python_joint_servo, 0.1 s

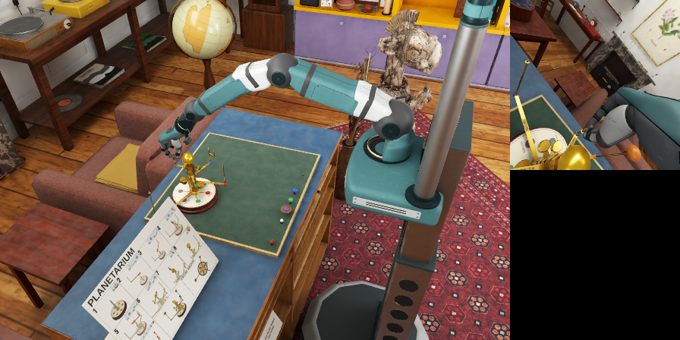R joints -3 65 63 15 -6, 797 54 227, 1 -7 -100, 99 15 0, 2, tips 15 35 124, 16 59 126, 7 45 63. Torso joints 863. Base. Camera 12 1090 1241, 30 -69 -66, -93 -37 -4
arm.servo_j([-0.058, 1.127, 1.103, 0.262, -0.112])
arm.gripper.move(0.002)
arm.move_thumb(0.015, 0.035, 0.124)
arm.move_index(0.016, 0.059, 0.126)
arm.move_middle(0.007, 0.045, 0.063)
torso.move(0.863)
base.move(0.000, 0.000, 0.000)

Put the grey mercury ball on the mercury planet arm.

arm.servo_j([-0.059, 1.131, 1.103, 0.258, -0.112])
arm.gripper.move(0.000)
arm.move_thumb(0.016, 0.043, 0.122)
arm.move_index(0.017, 0.051, 0.123)
